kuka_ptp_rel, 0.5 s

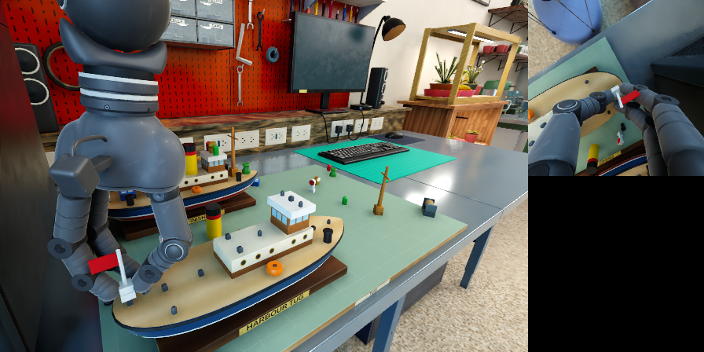R joints 107 14 -110 121 -63 5 133, 565 97 966, 0 11 -99, 46 88 10, 1, tips 0 -14 176, 15 15 178, -15 6 176. Torso joints 716. Camera 300 76 1174, 82 -44 -36, -47 -88 3

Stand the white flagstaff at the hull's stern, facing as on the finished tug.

PTP_REL {A1 -0.31, A2 -0.23, A3 -0.95, A4 -0.18, A5 0.85, A6 -0.60, A7 -0.64}
GRIP(0.0)
